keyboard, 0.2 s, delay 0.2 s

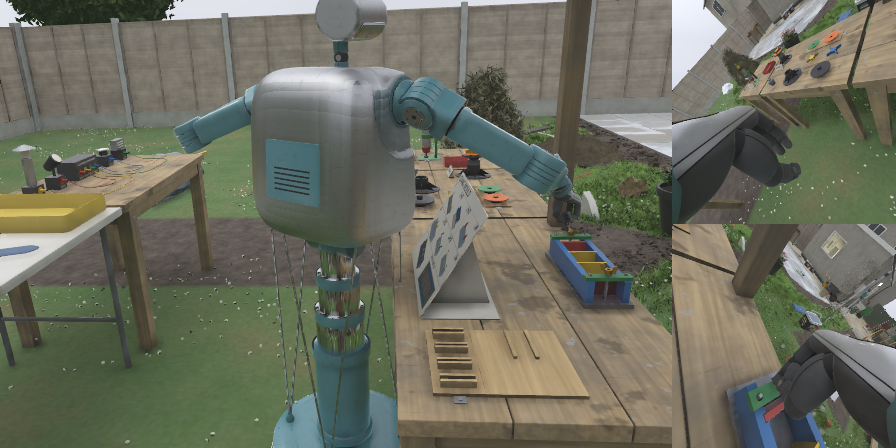R 660 562 1530, 0 100 0, 87 0 50, 0, tips 21 44 80, 18 45 123, 6 44 74. L -199 387 1937, -1 100 0, -63 -1 -78, 24, tips 15 -27 124, 21 -66 125, 4 -66 125. Base. Camera 655, -1 32 95, 100 4 0

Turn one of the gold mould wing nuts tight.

-
